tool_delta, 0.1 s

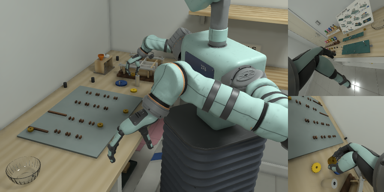R -51 717 1586, 0 100 -1, -100 0 -6, 18, tips 13 23 104, 19 55 105, 6 52 104. L -22 466 584, 0 100 0, 91 0 42, 81, tips 13 10 103, 18 -89 104, 3 -90 105. Base. Camera 828, 1 48 88, 100 -2 0

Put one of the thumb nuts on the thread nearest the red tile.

R461463501501500500485t503526490i498485494m499490495 L500500500500500500500 B500500500
